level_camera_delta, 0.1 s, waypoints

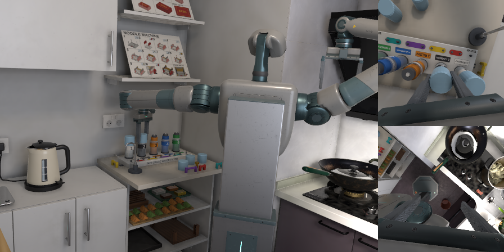R 648 82 1475, 0 100 0, 94 0 -35, 128. L -259 515 2068, 0 100 0, -54 0 -84, 59. Base. Camera 651, 1 19 98, 100 -6 0

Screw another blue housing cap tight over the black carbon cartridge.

R501500500500498500500 L501502499500569500486 B500500500
